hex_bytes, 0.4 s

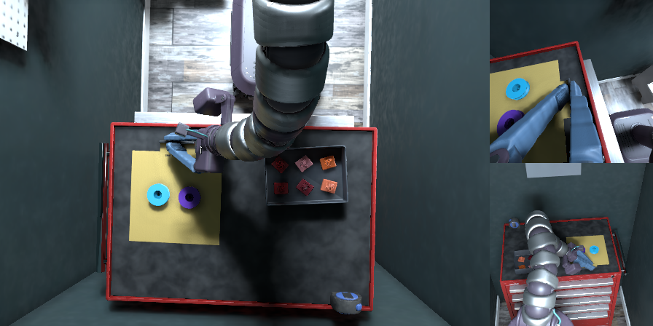R -232 1015 65, -71 70 5, 6 0 100, 5. Camera 1039, -5 100 1, 100 5 0

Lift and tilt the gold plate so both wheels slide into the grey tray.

8AC7DE8D38FD7FF70EFFF
